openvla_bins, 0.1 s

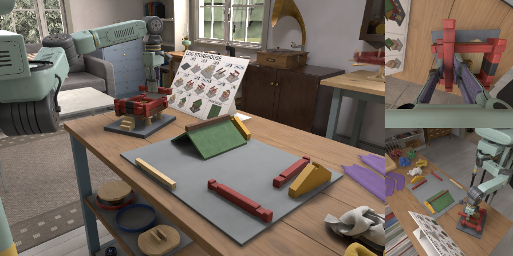R -157 -172 1252, 1 93 36, -47 32 -82, 19. Base. Camera 1253, 0 -93 -37

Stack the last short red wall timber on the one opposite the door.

124 126 135 128 127 127 20 128 128 128
